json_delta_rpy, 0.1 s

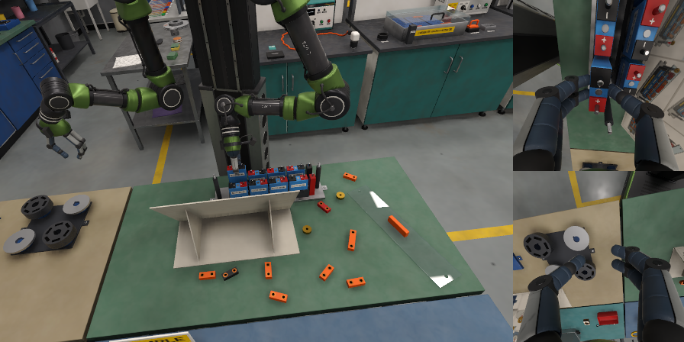R 340 -439 265, 0 0 -100, -31 95 0, 38, tips 0 -28 146, 12 26 147, -12 26 146. L 155 92 137, -2 -1 -100, 92 38 -2, 20, tips 0 19 144, 12 -17 146, -12 -17 146. Base. Camera 869 449 859, -68 -26 -69, -30 95 -7

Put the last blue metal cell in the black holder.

{"left": {"grip": 0.04}}
